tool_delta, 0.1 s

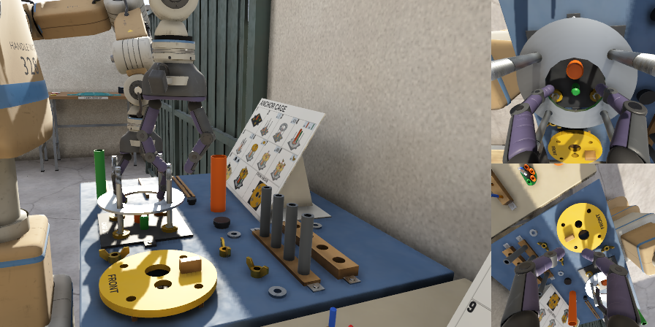R -101 146 574, 0 100 0, -99 0 13, 26, tips 0 -22 146, 0 21 146. L -228 290 846, -4 100 -2, 93 4 38, 66, tips 0 44 145, 0 -39 148. Base. Camera 367, 1 24 97, 100 -3 0

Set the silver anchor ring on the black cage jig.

R500500500500500500501t500500500i500500500 L501501527500500500560t500544489i500437478 B500500500
